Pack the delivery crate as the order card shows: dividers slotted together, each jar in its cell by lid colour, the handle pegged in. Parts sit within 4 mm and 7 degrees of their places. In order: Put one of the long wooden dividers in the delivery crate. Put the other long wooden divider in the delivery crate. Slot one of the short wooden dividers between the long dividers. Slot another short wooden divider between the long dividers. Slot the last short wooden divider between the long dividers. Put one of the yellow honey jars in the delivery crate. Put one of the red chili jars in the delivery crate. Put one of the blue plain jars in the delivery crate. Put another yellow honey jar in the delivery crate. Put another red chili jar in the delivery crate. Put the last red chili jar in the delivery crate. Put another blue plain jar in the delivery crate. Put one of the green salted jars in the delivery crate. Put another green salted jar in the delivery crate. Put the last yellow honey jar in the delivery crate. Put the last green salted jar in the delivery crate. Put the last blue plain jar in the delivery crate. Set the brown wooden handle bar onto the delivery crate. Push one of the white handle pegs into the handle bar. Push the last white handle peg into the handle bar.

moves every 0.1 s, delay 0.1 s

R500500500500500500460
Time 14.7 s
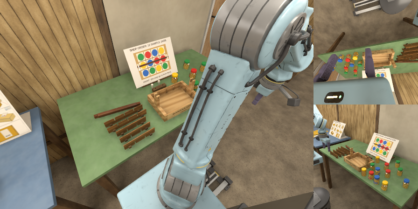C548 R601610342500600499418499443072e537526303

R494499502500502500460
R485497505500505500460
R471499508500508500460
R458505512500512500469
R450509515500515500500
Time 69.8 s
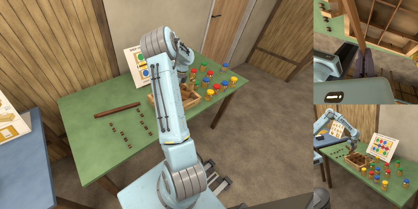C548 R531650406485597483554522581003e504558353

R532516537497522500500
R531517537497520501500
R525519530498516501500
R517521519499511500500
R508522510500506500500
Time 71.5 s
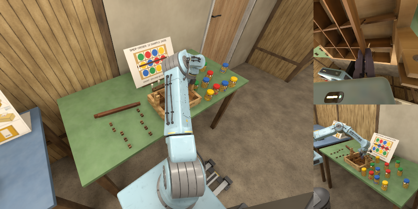C548 R550670427477596485582527550003e520588373

R500503500
R499503502
R499504501
R501505499
R501506499
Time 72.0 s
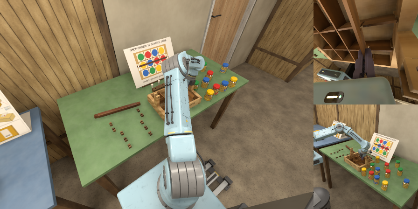C548 R550673427477596485582527550003e520589373

R500506500
R501504501501500498500
R502503501502500496500
R499504500505500491500
R498502498508500487500
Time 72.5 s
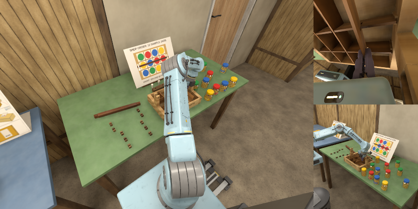C548 R550674427480597486583525550003e519590373

R497502498508500486500
R497502498507500489500
R498501498504500493500
R499500499502500497500
hold
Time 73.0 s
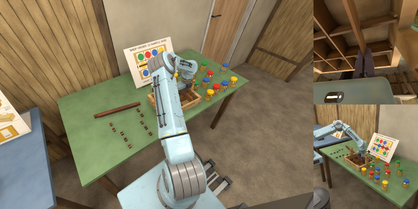C548 R549675426500600498585501552003e505585370

hold
hold
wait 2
R500504500
R500509500
R500513500
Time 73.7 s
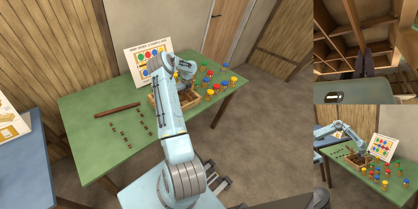C548 R549677426500600499585500552003e505585370

R500514500
R500513500
R500511500
R500507500
R500505500500500500510
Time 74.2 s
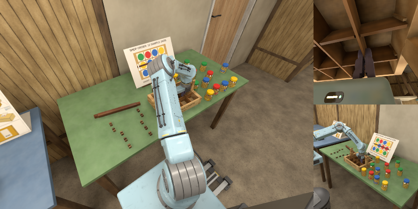C548 R549683426500600499585500552003e505589372

hold
hold
hold
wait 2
R501498500
R501495500
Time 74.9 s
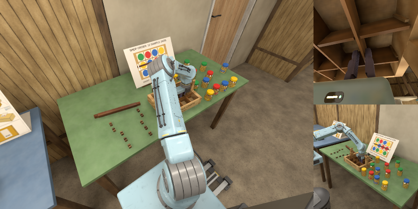C548 R549684426500600499585500552016e505590372

R501485501
R500473500
R500460500
R500452500
R500448500
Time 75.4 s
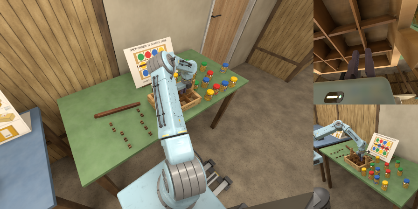C548 R549670426500600499585500552016e505580368

R500449500
R500459500
R500472500
R500485501
hold
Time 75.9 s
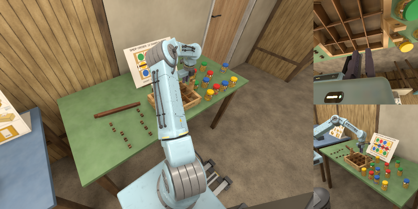C548 R549650426500600499585500552016e505571363

hold
hold
B500499499
B500494493
B500484482
B500471468
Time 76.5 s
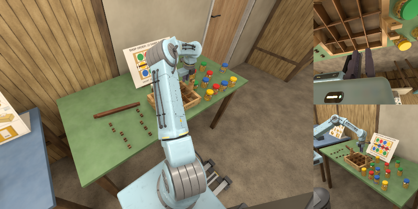C548 R549648427500600499585500552016e508571364

B501459456
B503450447
R500500500 B505443438
B508439433
B512438432
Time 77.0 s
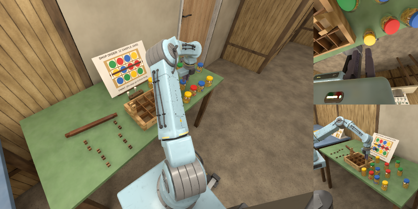C548 R549648426500600499585500552016e510571366

B515438431
B517441433
B518448439
B518456447
B516467459
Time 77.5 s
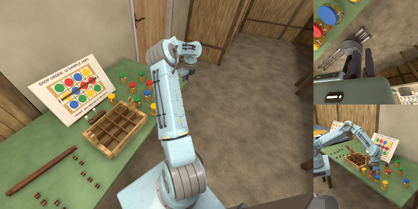C548 R549648426500600499585501552016e508571365

B513476469
B507486482
hold
hold
hold
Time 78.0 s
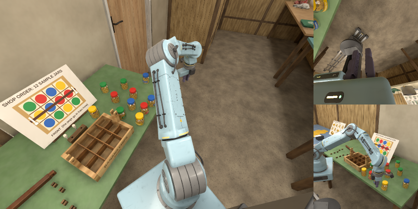C548 R549648426500600499585501552016e505571363

hold
hold
hold
R499489499
R494480497500499500540
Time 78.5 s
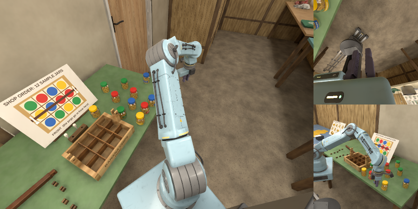C548 R549647426500600499585501552016e505570362

R480485489501492501540
R466497480501485503540
R458502475502482503532
R456503473502481503500
R455504473501481504500
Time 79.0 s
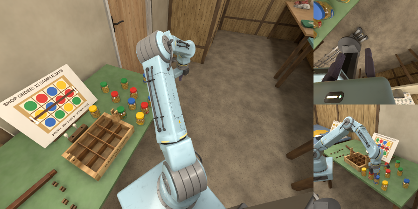C548 R534643417497600501572502570057e499560354

R457505474501482504500
R457506474501482503500
R455508473501481503500
R457510474502482503500
R458512474502482504500
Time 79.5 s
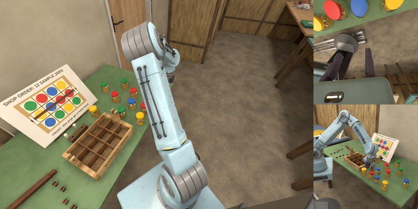C548 R507648401489599502540503592058e490548339

R458514474501482504500
R458515474501483503500
R459516475501483503500
R459516475501483503500
R461516476501483503500
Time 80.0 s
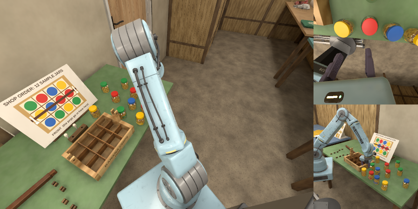C548 R487655389483599500510502599058e486546334

R466515479502484503500
R479516487501490502500
R491517494
R498512498
R500505499
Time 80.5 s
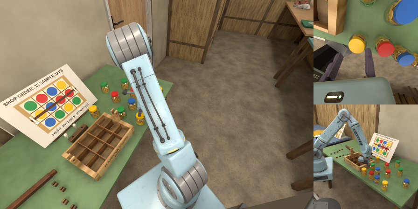C548 R475664381480598498491501600058e483548334

R500501500
hold
hold
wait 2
R500509499500500501500
R499519498
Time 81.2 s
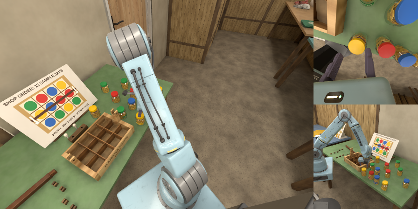C548 R474666381480598498492500600058e483549336

R499523499
R500520499
R501514499
R500506500
R500502500
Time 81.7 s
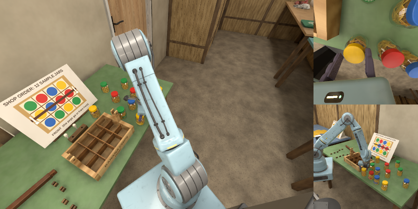C548 R474675380479598498491501600058e482554341

hold
hold
R500500500500500500481
hold
hold
hold
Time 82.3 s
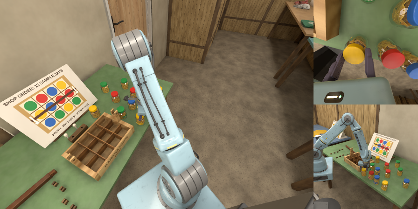C548 R474675380479598498492500600047e483554341

hold
hold
R500487500500500500490
R498472499
R492461493
R484458486
